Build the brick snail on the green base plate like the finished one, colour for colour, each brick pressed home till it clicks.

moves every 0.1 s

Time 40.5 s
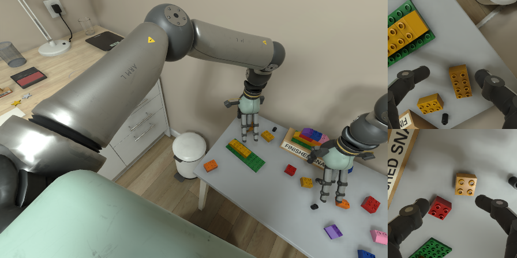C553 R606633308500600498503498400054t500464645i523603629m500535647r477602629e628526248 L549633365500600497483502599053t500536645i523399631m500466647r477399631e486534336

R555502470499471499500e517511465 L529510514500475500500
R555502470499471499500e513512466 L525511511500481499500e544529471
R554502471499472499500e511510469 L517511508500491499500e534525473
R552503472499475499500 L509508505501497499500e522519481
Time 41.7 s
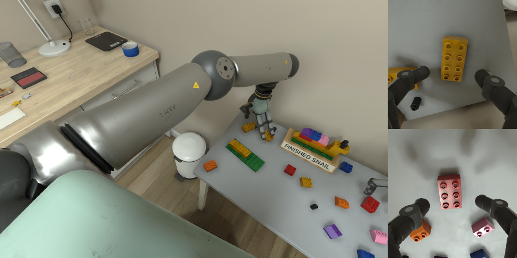C553 R650639286503600497562496422054t500464645i523603629m500535647r477602629e638535222 L562640371501600497456503590053t500536645i523399631m500466647r477399631e505547323

hold
hold
L497499498
R497498500 L496499497
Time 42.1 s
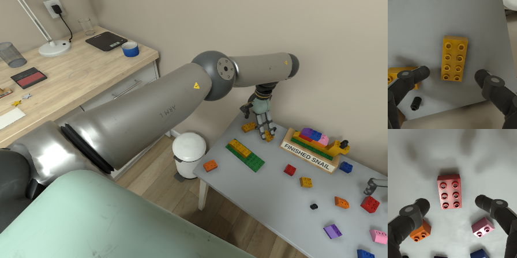C553 R650639286503600497562496422054t500464645i523603629m500535647r477602629e638535222 L562640371501600497456503590053t500536645i523399631m500466647r477399631e505547323

hold
L496498498
hold
hold
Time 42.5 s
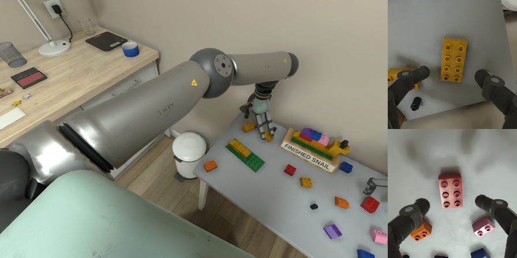C553 R649639286503600497562496422054t500464645i523603629m500535647r477602629e638535222 L561639371501600497456503590053t500536645i523399631m500466647r477399631e504547324

L497505498500501500500t500499500i500498498m500501500r500498498
L497511498t500495500m500504500
L497513498500501500500m500505500
L497513498t500495500m500505500
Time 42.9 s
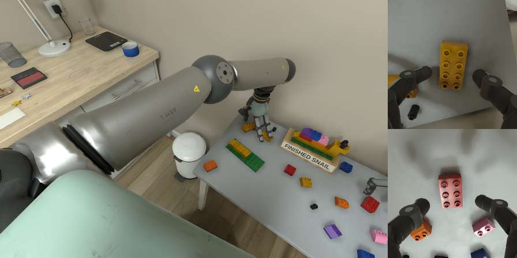C553 R649639286503600497562496422054t500464645i523603629m500535647r477602629e638535222 L561644371501600497458503591046t500533645i523400631m500469647r477400631e505550323

L498510498t500495500m500505500
L498506499501500499500t500495500m500505500
L497503498t500495500m500505500
Lt500495500m500505500
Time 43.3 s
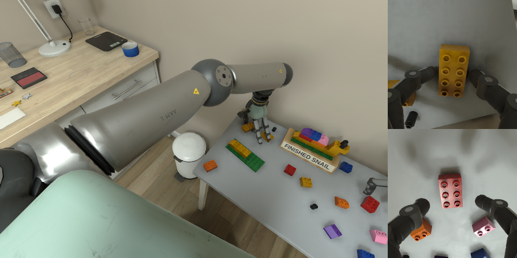C553 R649639286503600497562496422054t500464645i523603629m500535647r477602629e638535222 L561647371501600498458502591035t500528645i523400631m500475647r477400631e505552324

L497499499t500495500m500505500
Lt500495500m500505500
Lt500495500m500505500
L498497498t500494498i500498498m500509497r500498498
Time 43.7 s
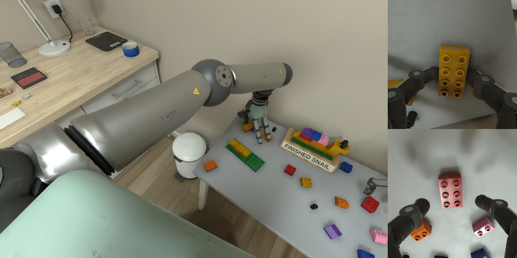C553 R649639286503600497562496422054t500464645i523603629m500535647r477602629e638535222 L561647371501600498458502591029t500524645i523400631m500478647r477400631e504552324

L498488496t500482493i500501500m500527488r500501500
L497479493500502500500t500471486i500503503m500542475r500503503
L495477482500509500500t500468484i500505504m500545472r500505504
L495479471500517500500t500468484i500505504m500545472r500505504
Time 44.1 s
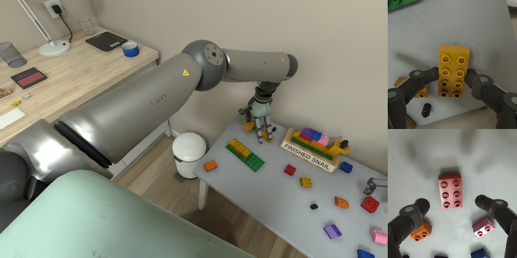C553 R649639286503600497562496422054t500464645i523603629m500535647r477602629e638535222 L561639366501600498467502594025t500522644i523405636m500479646r477405636e500544328

L496486467500524500500t500469484i500505504r500506504
L497494467500527500500i500505503e494481502
L497499467499529500500r500504503
L497500468499530500500i500503502r500505503
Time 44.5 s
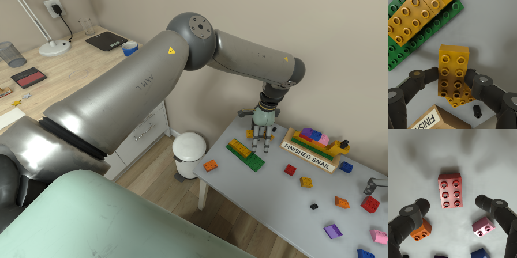C553 R649639286503600497562496422054t500464645i523603629m500535647r477602629e638535222 L560637352500600497508503600024t500521644i523411639m500479646r477410639e494534331

L497500469500530500500i500506503
L497499468500529500500t500470485r500502501
L496500468500529500500r500502501
L497501468500529500500i500505502r500503501
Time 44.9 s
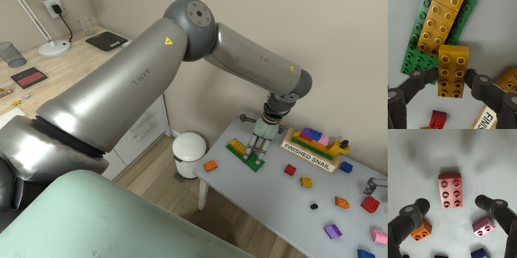C553 R649639286503600497562496422054t500464645i523603629m500535647r477602629e638535222 L559637338499600498551502586024t500521644i523417643m500479646r477415642e494528330

L497502468499528500500i500505502
L497504469499524500500i500505502r500503502
L497508476500515500500r500504502
L498511484500507500500
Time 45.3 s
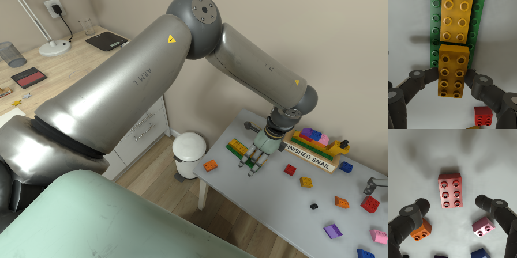C553 R649639286503600497562496422054t500464645i523603629m500535647r477602629e638535222 L559640327498600498574503567024t500521644i523422645m500479646r477419644e496526328

L498509492r500501500
L499506497r500501500
L499502500500500499500
hold
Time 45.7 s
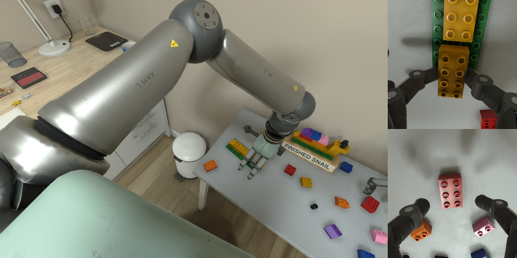C553 R649639286503600497562496422054t500464645i523603629m500535647r477602629e638535222 L559643325498600498575503566024t500521644i523422645m500479646r477421645e496528328

hold
hold
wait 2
L500499501
hold
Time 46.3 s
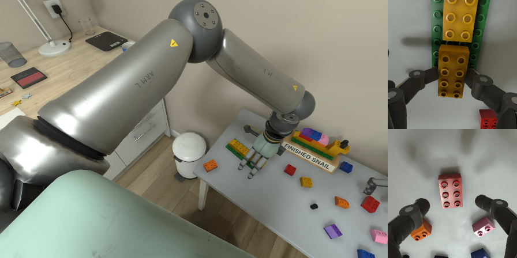C553 R649639286503600497562496422054t500464645i523603629m500535647r477602629e638535222 L559643326498600498575503567024t500521644i523422645m500479646r477421645e496528328

hold
hold
L497502502
L496504504499499500500
L497504504
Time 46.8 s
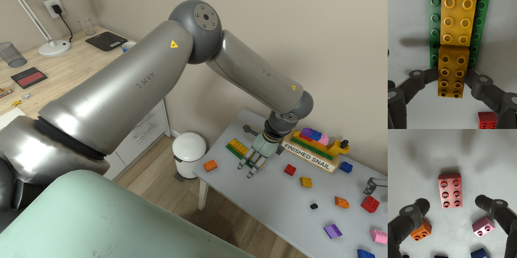C553 R649639286503600497562496422054t500464645i523603629m500535647r477602629e638535222 L558644327498600497574503567024t500521644i523422645m500479646r477421645e496529329

L497503502
L498502500
L498501499500500500500
L499500499
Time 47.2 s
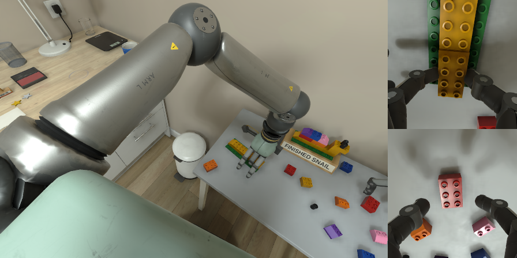C553 R649639286503600497562496422054t500464645i523603629m500535647r477602629e638535222 L558645327498600497574504567024t500521644i523422645m500479646r477421645e496530329

L499501500
L499504500e501508501
L499508500e501513502
L498511500e502513501
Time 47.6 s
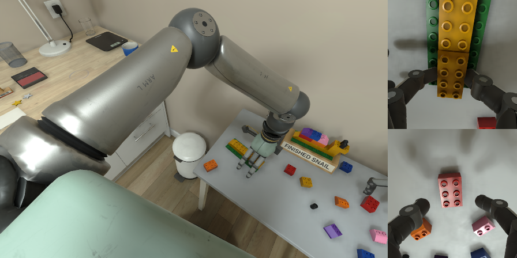C552 R649639286503600497562496422054t500464645i523603629m500535647r477602629e638535222 L558646328498600497574503567024t500521644i523422645m500479646r477421645e496532330

L498513500
hold
L498510499
L498504499
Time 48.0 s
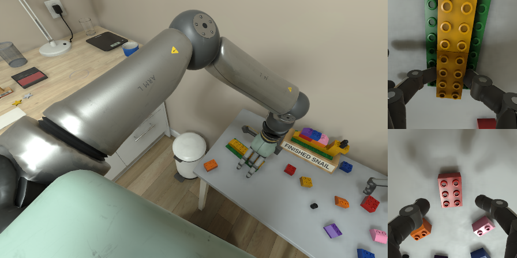C552 R650639287503600497562496422054t500464645i523603629m500535647r477602629e638535223 L559646328498600497574503567024t500520643i523422645m500478646r477421645e496533330

L498499499
L498498499
hold
R498498499
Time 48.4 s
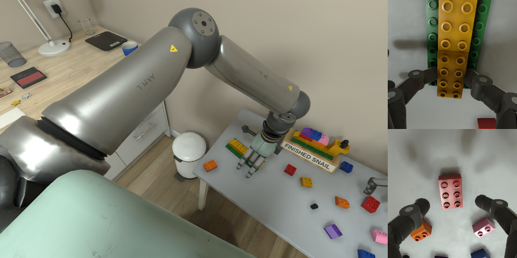C553 R649639286503600497562496422054t500464645i523603629m500535647r477602629e638535222 L558646327498600497574504567024t500520643i523422645m500478646r477421645e496532330

hold
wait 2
Lt500484494m500526490r500501500
L499498500t500501500m500501500r500499500
Lm500500501r500499500
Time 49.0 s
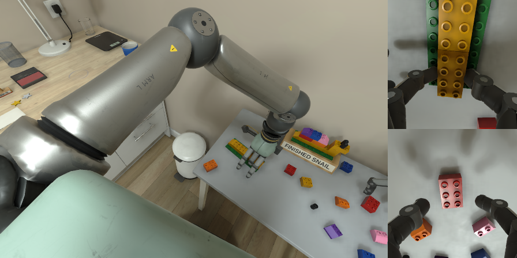C553 R649639286503600497562496422054t500464645i523603629m500535647r477602629e638535222 L558645327498600497574504567028t500522644i523422645m500477647r477421645e496532330

Lm500500499
L498496499t500500499m500500499r500501500
L498493499t500501500i500498499r500499499
L499488498502500499500t500503500m500498500
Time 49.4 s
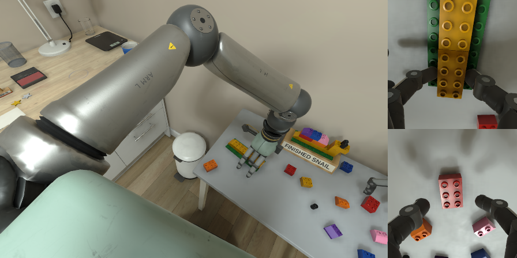C553 R649639286503600497562496422054t500464645i523603629m500535647r477602629e638535222 L558644327498600497574503567030t500524644i523422644m500476646r477421644e495531330

L499485498504500498500
L498489499
L498496499501500499500t500502500i500490495r500490494
L499499500t500502501i500484491r500484490
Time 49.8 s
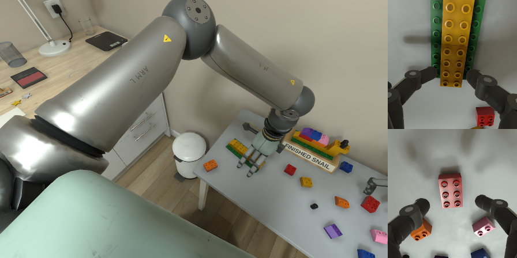C553 R649639286503600497562496422054t500464645i523603629m500535647r477602629e638535222 L558640327500600500574500567034t500526644i523415642m500474646r477415641e494527330

Lt500502501r500484490
Lt500500501i500485489m500501500r500486490
Lt500496500m500504500
Lr500495496
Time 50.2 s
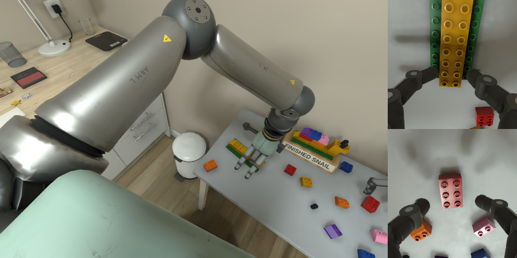C553 R649639286503600497562496422054t500464645i523603629m500535647r477602629e638535222 L558640327500600501574499567032t500526645i523399630m500476646r477399630e494527330

Lt500496500m500504500
Lt500496500m500504500
Lt500496500m500504500
Lt500496500m500504500
